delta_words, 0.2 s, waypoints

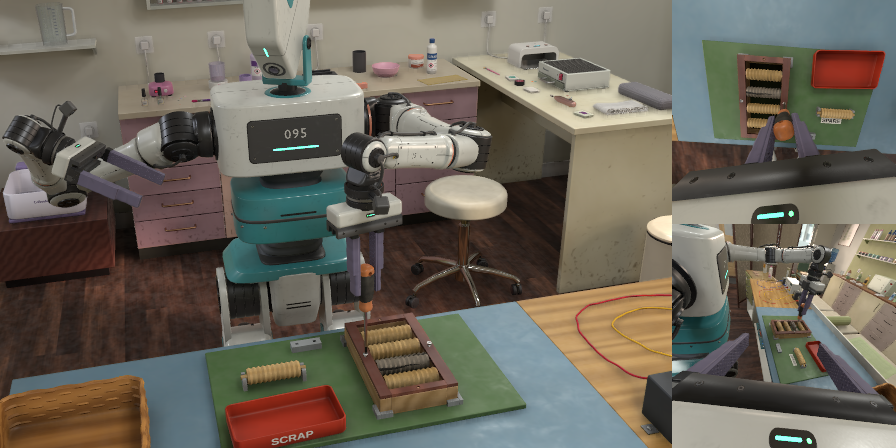R -385 574 1433, 91 40 -13, -11 -7 -99, 128. L 36 715 1279, 0 100 0, -90 0 -44, 30. Base. Camera 927, -1 42 91, 100 3 0

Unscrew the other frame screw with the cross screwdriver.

R right 0 tipaway 0 L down 8 cw 1 close 30 B500500500
